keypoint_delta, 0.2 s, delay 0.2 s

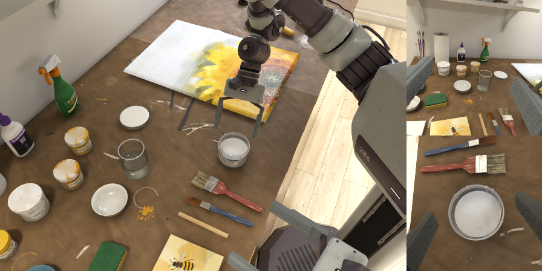R 91 716 614, -22 75 -62, -94 0 33, 104. L 80 465 191, -77 7 63, 64 14 76, 104. Camera 832, 0 77 63, 100 1 0

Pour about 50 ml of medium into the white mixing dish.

R504505499500499500500500500 L501500500499500501499499501
